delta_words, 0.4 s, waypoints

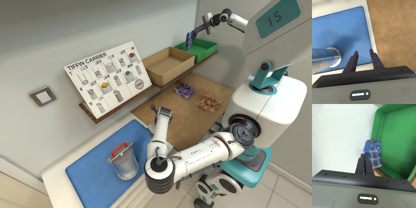R 280 376 1212, -60 53 60, 38 85 -38, 3. L -45 744 526, -23 94 26, 75 0 66, 46. Base. Camera 900, -3 69 73, 100 5 0

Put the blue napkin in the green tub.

R left 46 down 31 away 45 tipaway 1 tipleft 1 open 1 L right 0
